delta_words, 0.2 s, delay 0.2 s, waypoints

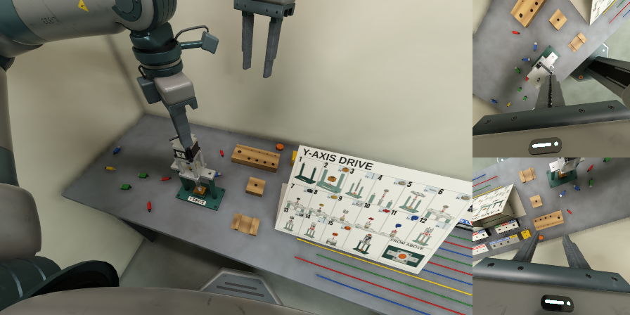R 56 210 490, -1 100 -1, -73 0 69, 60. L -120 296 299, 0 100 0, 55 0 -83, 3. Base. Head 9 50. Camera 1397, 0 77 64, 100 0 0

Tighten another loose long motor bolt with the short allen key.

R right 0 L up 6 ccw 42 close 3 B500500500 E500499
